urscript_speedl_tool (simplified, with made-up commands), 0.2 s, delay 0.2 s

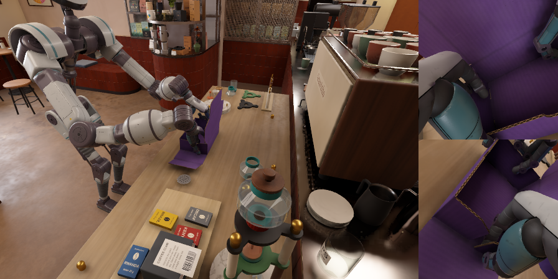R -48 670 868, 16 97 -18, 34 11 93, 26, tips 18 52 151, 29 68 151, 1 128 150. L -44 638 1091, 2 100 3, -99 2 14, 51, tips 20 -8 153, 23 -105 155, 8 -54 91. Base. Camera 693, 1 57 82, 100 -1 0

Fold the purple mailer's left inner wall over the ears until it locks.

right: speedl(in_tool([0.000, 0.000, 0.000, 0.00, 0.00, 0.00]), a=5)
right: rq_move(232)
right: set_thumb([0.000, 0.000, 0.000])
right: set_index([0.000, 0.000, 0.000])
right: set_middle([0.000, 0.000, 0.000])
left: speedl(in_tool([0.003, 0.003, 0.047, 0.00, 0.00, 0.00]), a=5)
left: rq_move(151)
left: set_thumb([0.000, 0.000, 0.000])
left: set_index([0.000, 0.000, 0.000])
left: set_middle([0.000, 0.000, 0.000])
set_base([0.000, 0.000, 0.00])
